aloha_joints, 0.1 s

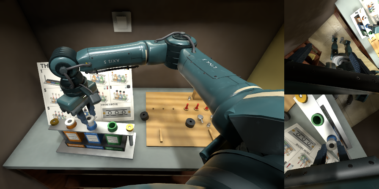R joints 90 26 -89 98 -90 91 41, 449 -66 185, 1 0 -100, -52 86 0, 30. L joints -10 141 48 90 -36 110 -142, 331 253 542, 0 0 -100, 0 -100 0, 110. Torso joints 463. Base. Head -35 41. Camera 98 -48 549, 61 -43 -66, -58 -82 0
[-0.177, 2.453, 0.843, 1.576, -0.623, 1.924, -2.475, 1.00, 1.573, 0.448, -1.559, 1.711, -1.573, 1.583, 0.721, 0.27, 0.463, 0.000, 0.000, 0.000, -0.614, 0.721]

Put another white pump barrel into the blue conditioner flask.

[-0.177, 2.453, 0.843, 1.576, -0.623, 1.924, -2.475, 1.00, 1.566, 0.449, -1.563, 1.712, -1.579, 1.577, 0.720, 0.23, 0.463, 0.000, 0.000, 0.000, -0.611, 0.720]
